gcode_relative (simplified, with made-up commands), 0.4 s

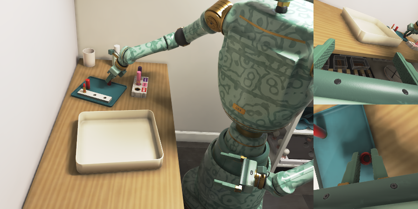R 310 -701 42, 24 -48 -84, -89 -45 0, 21. L 350 104 100, 51 -86 -7, -84 -51 19, 110. Camera 1052 467 904, -56 -58 -59, -76 64 9

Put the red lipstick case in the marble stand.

T1 G91 G1 X-13.3 Y24.4 Z31.3 A0.0 B0.0 C0.0 S18.1
